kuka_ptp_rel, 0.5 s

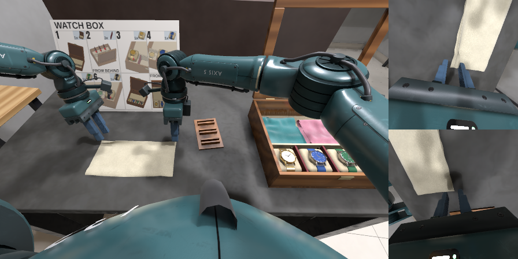R joints 89 -6 -98 65 -75 86 -26, 428 99 34, -23 2 -97, 97 10 -22, 23. L joints -50 127 24 99 -49 63 -69, 407 329 37, -20 -23 -95, -97 -7 22, 26. Torso joints 256. Base. Head 6 49. Camera 107 8 431, 66 7 -75, 10 -100 0

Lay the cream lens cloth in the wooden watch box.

R: PTP_REL {A1 3.71, A2 2.41, A3 0.61, A4 7.00, A5 -2.21, A6 -1.64, A7 4.53}
R: GRIP(26.6)
L: PTP_REL {A1 7.44, A2 -2.88, A3 -2.28, A4 4.64, A5 -3.55, A6 -1.26, A7 2.81}
